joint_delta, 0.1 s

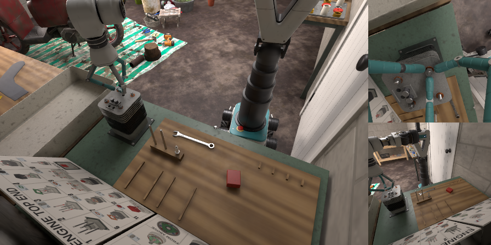R joints 63 86 -55 113 90 -95 -94, 458 -521 150, 0 0 -100, -50 87 0, 18, tips 0 -16 167, 13 8 167, -13 8 167. Torso joints 316. Base. Camera 905 -74 662, -57 -25 -78, -32 94 -7

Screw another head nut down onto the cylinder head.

R491502508503498503131499t500500500i500500500m501500500 B500500500
